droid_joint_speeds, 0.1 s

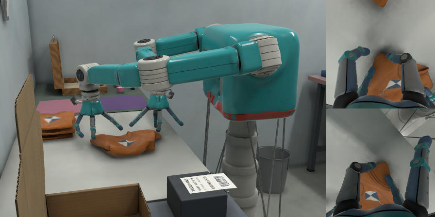R joints 83 17 -80 103 77 -85 7, 336 31 41, 3 1 -100, -8 100 1, 32, tips 0 -23 123, 92 0 112, 0 23 123, -96 0 109. L joints 83 21 -74 55 -95 84 -36, 565 80 41, -2 0 -100, 8 -100 0, 37, tips 0 25 123, 40 0 123, 0 -25 123, -96 0 108. Torso joints 385. Base. Camera 442 1283 484, -10 -95 -28, -99 10 0

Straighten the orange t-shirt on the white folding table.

[-0.07, -0.06, -0.08, -0.09, -0.09, 0.06, -0.03, 0.74, 0.000, 0.000, 0.000, 0.000, 0.000, 0.000, 0.000, 0.000, 0.000, 0.000, 0.000, 0.000, -0.08, -0.04, -0.04, -0.07, -0.03, -0.10, -0.04, 0.71, 0.000, 0.000, 0.000, 0.000, 0.000, 0.000, 0.000, 0.000, 0.000, 0.000, 0.000, 0.000, 0.000, 0.000, 0.000, 0.00]
